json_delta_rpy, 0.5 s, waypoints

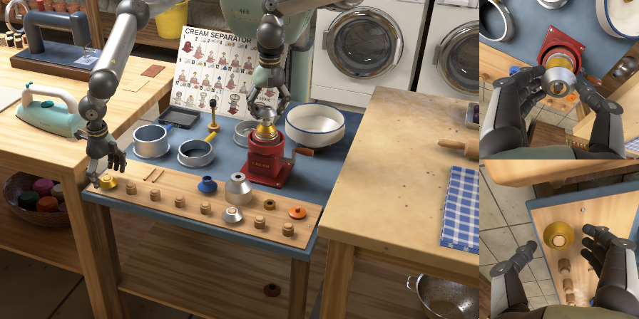R 688 -286 44, -3 0 -100, -100 9 3, 74, tips 0 -46 145, 23 45 146, 0 45 147, -23 45 146. L 439 135 220, 2 -1 -100, -40 92 -2, 54, tips 0 35 145, 23 -30 146, 0 -36 147, -23 -29 146. Base. Camera 1735 573 1010, -76 -31 -58, -37 93 -1

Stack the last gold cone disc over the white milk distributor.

{"right": {"position": {"x": 0.8, "y": -0.4, "z": -21.8}, "rotation": {"roll": 0.0, "pitch": -0.1, "yaw": -0.1}, "grip": 0.55, "thumb": {"thumb_x": 0.0, "thumb_y": 2.0, "thumb_z": 0.0}, "index": {"index_x": 0.0, "index_y": -2.0, "index_z": 0.0}, "middle": {"middle_x": 0.0, "middle_y": -2.8, "middle_z": 0.0}, "ring": {"ring_x": 0.0, "ring_y": -2.0, "ring_z": 0.0}}, "left": {"position": {"x": -0.4, "y": 0.7, "z": -48.5}, "grip": 0.31, "thumb": {"thumb_x": 0.0, "thumb_y": -9.2, "thumb_z": -2.1}, "index": {"index_x": 0.0, "index_y": 1.3, "index_z": -0.2}, "middle": {"middle_x": 0.0, "middle_y": 10.6, "middle_z": -1.3}, "ring": {"ring_x": 0.0, "ring_y": 1.4, "ring_z": -0.4}}, "base": {"forward": 0.1, "left": 0.1, "turn_left": 0.0}}
